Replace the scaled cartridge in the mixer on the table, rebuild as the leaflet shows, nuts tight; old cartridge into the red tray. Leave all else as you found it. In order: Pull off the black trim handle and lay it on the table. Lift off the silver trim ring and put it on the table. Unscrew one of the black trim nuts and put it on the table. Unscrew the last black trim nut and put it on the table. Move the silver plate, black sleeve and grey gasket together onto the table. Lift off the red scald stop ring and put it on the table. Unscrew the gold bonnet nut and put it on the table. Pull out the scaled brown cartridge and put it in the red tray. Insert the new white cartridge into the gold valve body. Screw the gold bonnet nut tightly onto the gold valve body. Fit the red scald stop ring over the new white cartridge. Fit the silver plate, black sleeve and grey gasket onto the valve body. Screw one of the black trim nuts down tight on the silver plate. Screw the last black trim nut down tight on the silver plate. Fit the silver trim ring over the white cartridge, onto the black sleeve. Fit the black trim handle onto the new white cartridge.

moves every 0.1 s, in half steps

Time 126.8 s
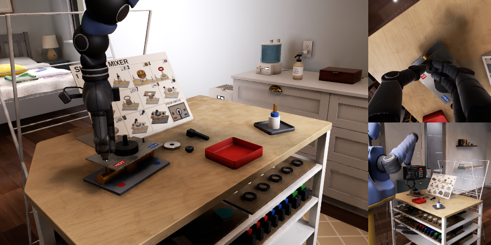C519 R448580432499600503480497598012t500481676i515516678m485514678e530426457

R496504500
R496502500
R496494500500502500500e518466507
R496482502500506500500e521464517
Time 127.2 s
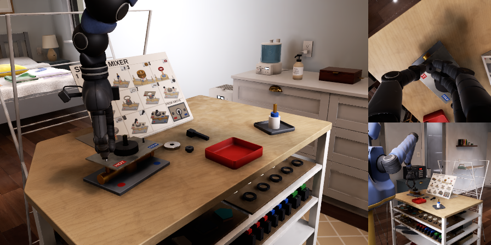C519 R448579431499600503481497598012t500481676i515516678m485514678e530426458

R488472510500518500500e521472531
R473468517500528498500e519486541
R457480527500534498500e507512542
R445500534500536500500e498536546
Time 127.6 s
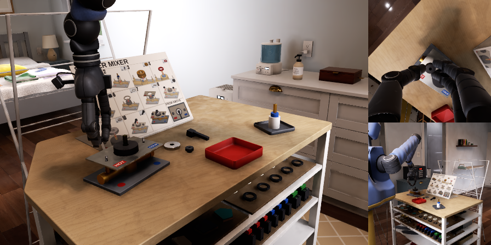C519 R443573436500600502502498600012t500481676i515516678m485514678e531430465

R441524538500540500500e491558544
R443544538500544500500e487576542
R445566534502546500500e485594536
R449580534502548500500e483602525
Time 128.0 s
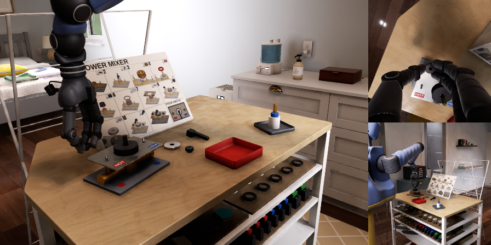C519 R431583443501600502534498594012t500481676i515516678m485514678e525452471

R457582527502546500500
R465576521502540500500e492562506
R478562511502528500500e500544514
R488548506502516500500t500511496i500490496m500493497e505522522
